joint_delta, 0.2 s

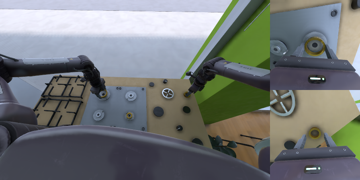R joints 92 41 -125 69 -58 13 -117, 558 -342 907, 0 0 -100, 85 -53 0, 64. L joints 94 62 -121 104 -62 -5 36, 428 319 918, 0 0 -100, 100 -8 0, 71. Torso joints 835. Base. Head 10 58. Camera 125 12 1531, 52 9 -85, 17 -98 0

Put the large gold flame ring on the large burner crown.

R495498500496504499500500 L499499500500501499501495 B500500500 E500500
